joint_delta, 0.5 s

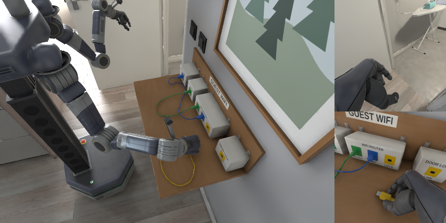R joints 62 38 -13 72 50 -89 -21, 474 -482 15, 9 46 -88, 98 -20 0, 5, tips 16 32 125, 15 61 126, 6 43 74, -10 40 66, -21 39 59. L joints 0 37 30 114 -15 -101 28, 497 378 152, 40 -24 -88, -50 -87 0, 20, tips 14 -22 124, 15 -71 125, 7 -43 74, -10 -40 66, -22 -39 59. Torso joints 565. Base. Camera 208 -852 766, 27 58 -77, 91 -42 0

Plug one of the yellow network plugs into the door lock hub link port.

R499499507530492497540495t501512496i502488496m500500497r500500497l501500497 L500500500501500499500501t500500500i500500500m500500500r500500500l500500500
